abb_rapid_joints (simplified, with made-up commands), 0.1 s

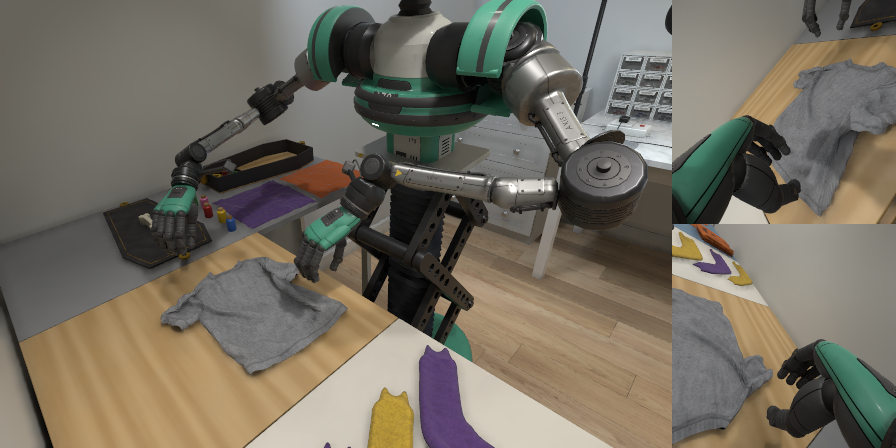R joints 21 58 -32 98 89 -34 -38, 518 -240 870, 23 22 -95, 70 64 32, 36, tips 15 21 124, 21 72 125, 4 72 125, -12 73 122, -27 75 109. L joints 53 52 -84 132 17 -66 65, 370 55 874, 6 -3 -100, -92 39 -7, 34, tips 15 -24 124, 21 -72 125, 4 -74 125, -12 -72 121, -28 -74 109. Torso joints 305. Base. Camera 770 536 1330, -59 -64 -50, -72 70 -5
T_ROB_R: MoveAbsJ [20.7,58.4,-31.7,97.5,88.9,-33.5,-37.6], v10, fine, tool0;
T_ROB_R: g_MoveTo 36.1;
T_ROB_R: Set_thumb [14.8,21.2,124.4];
T_ROB_R: Set_index [21.0,72.3,125.2];
T_ROB_R: Set_middle [4.0,72.3,125.0];
T_ROB_R: Set_ring [-12.4,73.4,121.5];
T_ROB_R: Set_little [-27.1,75.1,109.1];
T_ROB_L: MoveAbsJ [52.7,51.9,-83.6,131.9,17.4,-66.2,65.3], v10, fine, tool0;
T_ROB_L: g_MoveTo 34.1;
T_ROB_L: Set_thumb [15.4,-23.7,123.8];
T_ROB_L: Set_index [20.6,-72.1,124.9];
T_ROB_L: Set_middle [4.2,-73.5,124.6];
T_ROB_L: Set_ring [-12.3,-72.0,121.2];
T_ROB_L: Set_little [-27.6,-74.2,109.4];
Set_torso [304.6];
Set_base [0.0,0.0,0.0];

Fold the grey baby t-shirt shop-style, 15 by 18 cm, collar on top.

T_ROB_R: MoveAbsJ [17.2,63.5,-33.1,106.8,75.9,-30.6,-18.4], v400, fine, tool0;
T_ROB_R: Set_thumb [14.9,21.1,124.4];
T_ROB_R: Set_middle [4.0,72.4,124.9];
T_ROB_R: Set_ring [-12.4,73.6,121.5];
T_ROB_R: Set_little [-27.1,75.3,109.1];
T_ROB_L: MoveAbsJ [50.7,52.7,-83.3,132.1,15.2,-66.8,68.9], v80, fine, tool0;
T_ROB_L: g_MoveTo 23.8;
T_ROB_L: Set_thumb [15.4,-33.7,121.8];
T_ROB_L: Set_index [20.6,-67.1,123.9];
T_ROB_L: Set_middle [4.2,-70.5,124.6];
T_ROB_L: Set_ring [-12.4,-71.3,121.3];
T_ROB_L: Set_little [-27.6,-73.5,109.4];
Set_base [-0.2,0.1,0.0];
